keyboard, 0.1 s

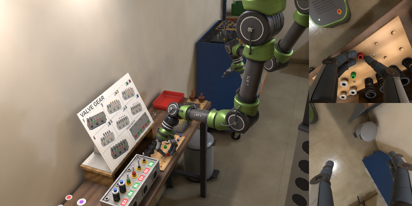R 439 908 1800, -12 96 26, -67 -27 69, 126, tips 0 -75 146, 12 74 147, -12 74 147. L -13 1000 1238, 2 100 0, -92 2 -38, 18, tips 0 18 146, 12 -17 147, -12 -17 147. Base. Camera 1867, -4 50 87, 100 8 0

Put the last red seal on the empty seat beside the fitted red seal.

L> x9 thumb 0 -1 0 middle 0 1 0
